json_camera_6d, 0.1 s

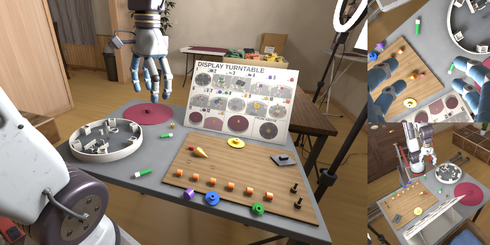R -89 -87 496, -4 88 48, -61 -40 68, 77, tips 18 -50 147, 18 43 147, -18 43 147, -18 -43 147. Base. Camera 1168, 5 -88 -48
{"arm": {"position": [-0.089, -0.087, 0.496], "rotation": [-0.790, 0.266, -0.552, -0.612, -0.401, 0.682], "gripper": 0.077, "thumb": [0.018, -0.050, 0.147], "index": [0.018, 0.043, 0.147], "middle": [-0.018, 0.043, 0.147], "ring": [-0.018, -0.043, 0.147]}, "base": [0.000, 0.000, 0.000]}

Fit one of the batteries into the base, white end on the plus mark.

{"arm": {"position": [-0.101, -0.054, 0.480], "rotation": [-0.831, 0.234, -0.506, -0.555, -0.420, 0.718], "gripper": 0.060, "thumb": [0.018, -0.042, 0.147], "index": [0.018, 0.031, 0.147], "middle": [-0.018, 0.031, 0.147], "ring": [-0.018, -0.031, 0.147]}, "base": [0.000, 0.000, 0.000]}
